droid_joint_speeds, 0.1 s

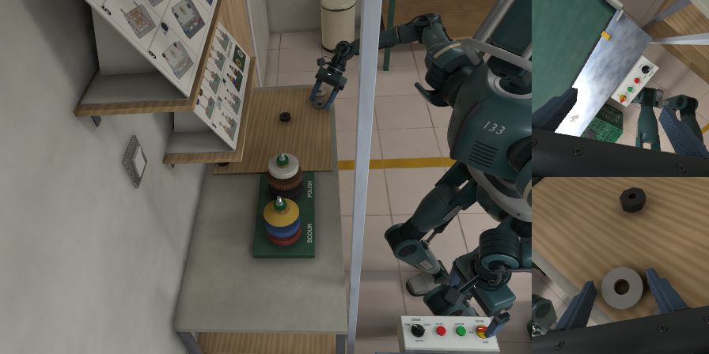R joints 105 119 -122 85 -48 53 -80, 286 -606 826, 64 31 -71, 43 -90 -1, 68. L joints -15 108 25 120 110 -89 36, 349 361 1012, 0 0 -100, 0 -100 0, 110. Torso joints 347. Base. Camera 781 654 1906, -13 -66 -74, -94 31 -12

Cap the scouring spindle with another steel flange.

[0.00, 0.00, 0.00, 0.00, 0.00, 0.00, 0.00, 0.73, 0.00, 0.00, 0.00, 0.00, 0.00, 0.00, 0.00, 0.00, 0.000, 0.000, 0.000, 0.00]
